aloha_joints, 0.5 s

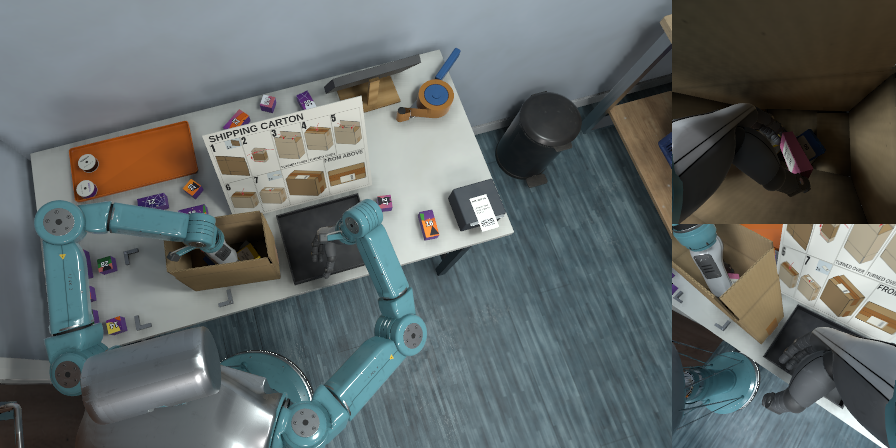R joints 78 34 -44 90 94 -113 30, 457 -171 982, -72 4 -69, 60 54 -59, 53, tips 15 13 124, 21 81 125, 4 81 125. L joints 120 28 -115 112 101 -63 -33, 436 121 891, 22 47 -86, 29 81 52, 65, tips 16 -3 125, 21 -83 126, 4 -82 125. Torso joints 231. Base. Camera 200 -288 2226, 28 8 -96, 26 -97 -1
[2.090, 0.494, -2.008, 1.960, 1.760, -1.101, -0.577, 0.67, 0.016, -0.003, 0.125, 0.021, -0.083, 0.126, 0.004, -0.082, 0.125, 1.358, 0.588, -0.772, 1.562, 1.634, -1.974, 0.529, 0.55, 0.015, 0.013, 0.124, 0.021, 0.081, 0.125, 0.004, 0.081, 0.125, 0.231, 0.000, 0.000, 0.000]

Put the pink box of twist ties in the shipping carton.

[2.169, 0.513, -1.944, 1.952, 1.868, -1.185, -0.614, 0.85, 0.016, 0.003, 0.125, 0.021, -0.094, 0.125, 0.004, -0.094, 0.125, 1.350, 0.589, -0.775, 1.560, 1.629, -1.968, 0.523, 0.55, 0.015, 0.013, 0.124, 0.021, 0.081, 0.125, 0.004, 0.081, 0.125, 0.234, 0.000, 0.000, 0.000]
